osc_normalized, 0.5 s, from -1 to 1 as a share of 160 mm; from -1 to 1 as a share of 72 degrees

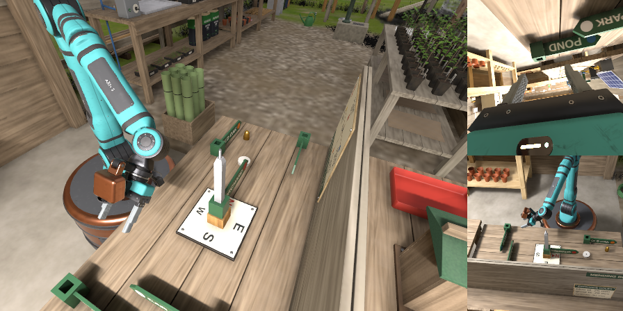R 574 -218 151, 21 -77 -60, 97 26 0, 75. Camera 1012 -281 712, -46 57 -68, 75 66 5

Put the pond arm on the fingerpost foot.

[0.006, -0.526, -0.219, -0.015, -0.003, -0.005, -0.36]
